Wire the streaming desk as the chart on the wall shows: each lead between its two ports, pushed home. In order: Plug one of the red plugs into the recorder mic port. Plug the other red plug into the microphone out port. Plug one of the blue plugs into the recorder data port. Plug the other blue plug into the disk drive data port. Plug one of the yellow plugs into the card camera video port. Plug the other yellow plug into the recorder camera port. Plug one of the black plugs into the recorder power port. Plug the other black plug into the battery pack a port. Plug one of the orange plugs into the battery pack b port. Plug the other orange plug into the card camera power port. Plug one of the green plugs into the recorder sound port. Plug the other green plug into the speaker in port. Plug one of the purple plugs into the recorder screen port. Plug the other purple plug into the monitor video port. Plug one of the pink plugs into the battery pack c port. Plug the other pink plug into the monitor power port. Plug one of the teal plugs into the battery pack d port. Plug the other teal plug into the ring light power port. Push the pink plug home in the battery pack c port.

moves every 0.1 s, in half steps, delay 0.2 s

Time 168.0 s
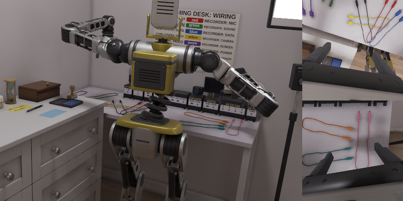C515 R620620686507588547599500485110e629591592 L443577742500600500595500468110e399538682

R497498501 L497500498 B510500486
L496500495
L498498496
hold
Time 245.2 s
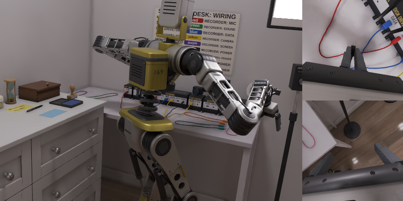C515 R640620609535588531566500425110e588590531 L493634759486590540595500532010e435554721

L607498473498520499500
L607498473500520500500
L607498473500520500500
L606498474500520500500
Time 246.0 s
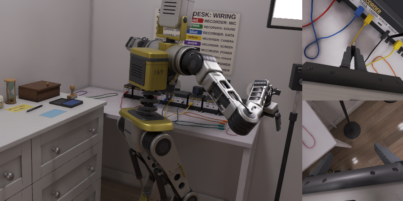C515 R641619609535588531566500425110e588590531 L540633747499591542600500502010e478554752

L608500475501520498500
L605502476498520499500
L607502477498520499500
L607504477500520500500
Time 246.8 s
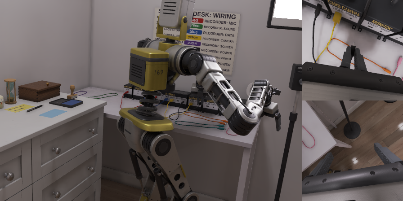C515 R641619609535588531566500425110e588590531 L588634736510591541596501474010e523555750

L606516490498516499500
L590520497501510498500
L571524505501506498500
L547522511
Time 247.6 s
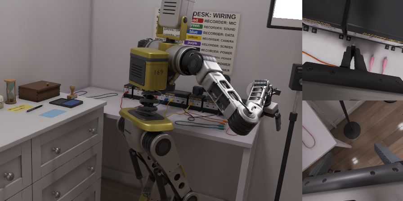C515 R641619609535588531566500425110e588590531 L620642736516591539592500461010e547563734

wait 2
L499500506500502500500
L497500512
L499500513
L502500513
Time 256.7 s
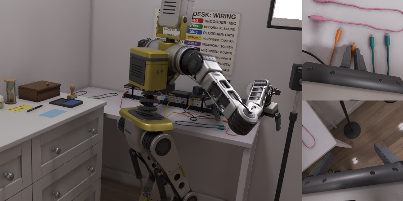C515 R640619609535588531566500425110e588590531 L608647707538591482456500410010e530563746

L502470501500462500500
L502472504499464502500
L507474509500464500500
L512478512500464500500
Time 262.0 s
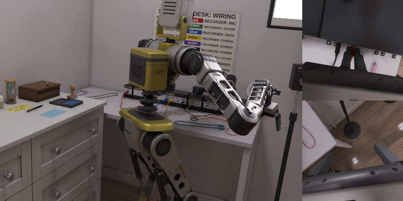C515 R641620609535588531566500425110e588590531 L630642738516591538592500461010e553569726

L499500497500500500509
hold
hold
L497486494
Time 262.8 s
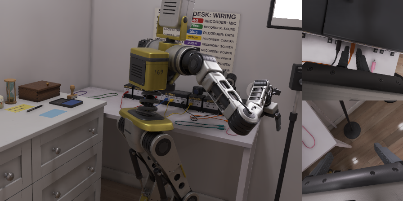C515 R641620609535588531566500425110e588590531 L629638736517591538592500460019e552567728

L497484494500536500500
L497486494500536500500
L497486494500536500500
L498486492500536500500
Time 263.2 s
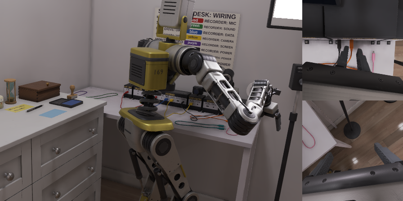C515 R641620609535588531566500425110e588590531 L628633734525591533580500440022e547563734

L498488492500534500500
L499490490500534500500
L497492489500536500500
L497494489500536500500
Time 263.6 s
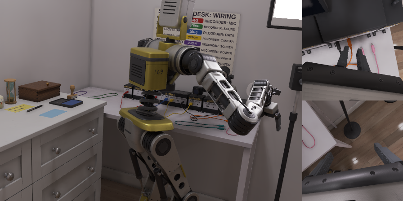C515 R641620609535588531566500425110e588590531 L627630732533591526561500421022e543561738

L498496487498536499500e483492513
L496498486500536500500
L496498486500536500500
L499498486500536500500
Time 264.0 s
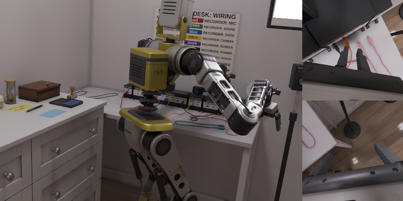C515 R640620609535588531566500425110e588591531 L627629730539591515537500407022e539560741

L499502486500536500500
L498502487500534500500
L498502487500534500500
L498504487500536500500
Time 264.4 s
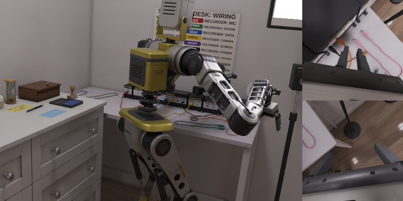C515 R641619609535588531566500425110e588591531 L626628726542591504510500401022e536560743

L499504486500536500500
L499504486500536500500
L499502486500536500500e504500498
L498504485500536500500
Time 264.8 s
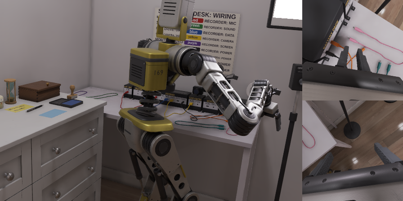C515 R641620609535588531566500425110e588591531 L626629723541591493484500401022e535562743

L499504486500536500500
L498506485500536500500
L498504485500536500500
L499506483500536500500
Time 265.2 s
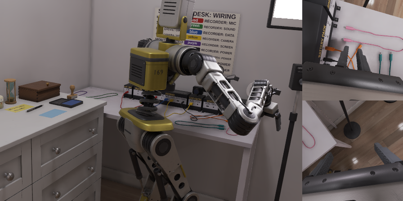C515 R641620609535588531566500425110e588590531 L626630720538591482457500410022e536563743

L499508483500536500500
L499512478500530500500
L497520473500520500500
L498526471500512500500
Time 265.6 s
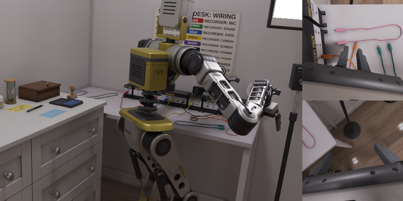C515 R641620609535588531566500425110e588590531 L625631717532591472434500425022e538566741

L499526483
L498520492
L499510497
L501502498
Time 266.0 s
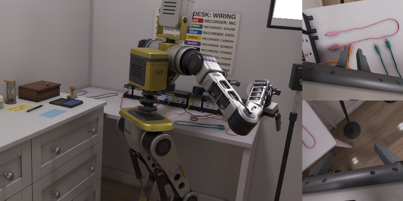C515 R641620609535588531566500425110e588590531 L625636711529591469427500432022e540569738

hold
hold
L497524505
L496546511e500520493
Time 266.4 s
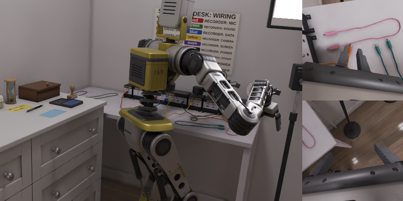C515 R641620609535588531566500425110e588590531 L625637711529591469427500432022e540570738

L498550508e502522489
L501542503e504518489
L500534500
L500524500
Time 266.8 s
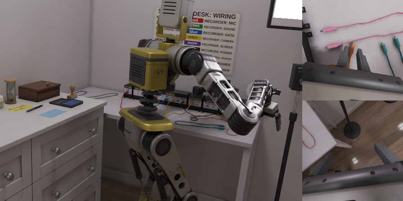C515 R641619609535588531566500425110e588590531 L624646712529591469427500432022e540573737

L499514502
L499510502
hold
L501502498
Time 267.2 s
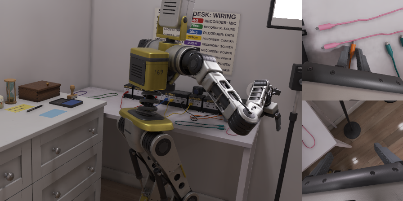C515 R641620609535588531566500425110e588590531 L624651713529591469427500432022e541576735

L501500498500500500478
L500500500
hold
hold
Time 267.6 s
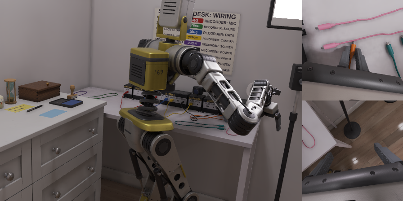C515 R641620609535588531566500425110e588590531 L624651712529591469427500432010e541576735

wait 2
L482494519500498500500
L464488537500494500500
L471476534498482499500
L485466514498470499500
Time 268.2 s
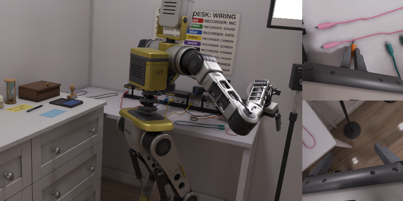C515 R641620609535588531566500425110e588590531 L623651714529591469427500431010e540576736

L492460505500464500500e479464524
L498460503500464500500e487464518
L496462502499464502500e489468514
L491466504499464502500
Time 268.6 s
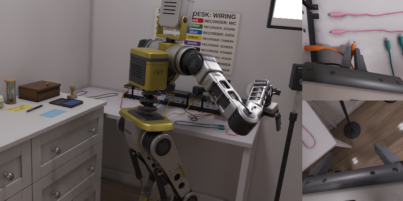C515 R641619609535588531566500425110e588590531 L618644719535590475442500418010e532571743

L482472510500464500500
L475480515500464500500
L471486518499464502500
L471490518499464502500
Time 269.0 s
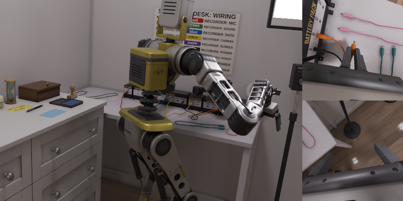C515 R641620609535588531566500425110e588590531 L616637720540590486466500406010e528565746

L471494518499464502500
L471494518500464500500
L471496518500464500500
L471498518500464500500e483496506
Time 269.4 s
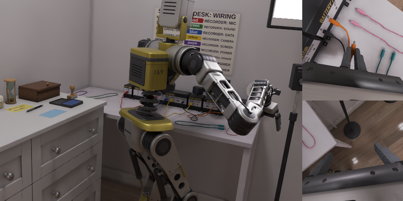C515 R641620609535588531566500425110e588590531 L610634724542591497493499400010e522563749

L472498516500464500500e485494505
L471496518499464502500
L471496518499464502500
L471498518500464500500
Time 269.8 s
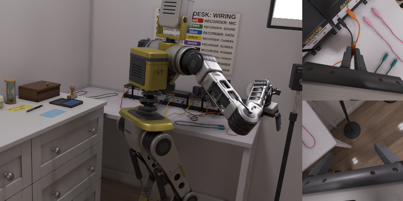C515 R641619609535588531566500425110e588590531 L604633728542590508521500402010e518562751

L471500518502464501500
L470500519502464501500
L470500519500464500500
L472502520500464500500
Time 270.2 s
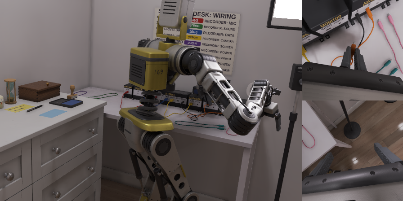C515 R641620609535588531566500425110e588590531 L597633732537591519547500411010e515563752

L472504520500464500500
L471504522499464502500e492500502
L469504526499466502500e492496502
L470508527500466500500e492498502
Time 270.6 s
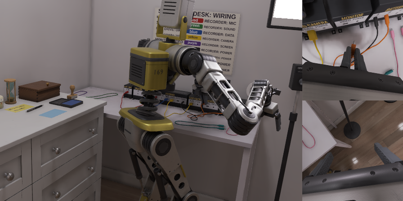C515 R641620609535588531566500425110e588590531 L591633736531591529569500428010e512564752

L473512530500464500500e493506500
L476516532502466501500e493508500
L480524537502474501500
L487530539500484500500
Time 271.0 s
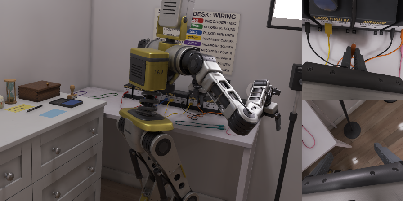C515 R640620609535588531566500425110e588591531 L585635742522591536586499449010e510564752

L495528532
L501522522
L501512510
hold
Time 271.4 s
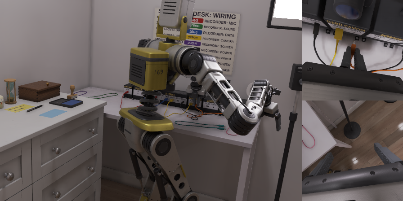C515 R641619609535588531566500425110e588590531 L582640750516591538592500461010e509566752

hold
hold
hold
hold
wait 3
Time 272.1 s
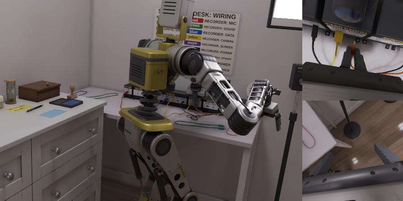C515 R641620609535588531566500425110e588590531 L582642751517591538592500461010e509567752

hold
L501500505
L500500512
L502500513
L502500513
L502500508
L502500508
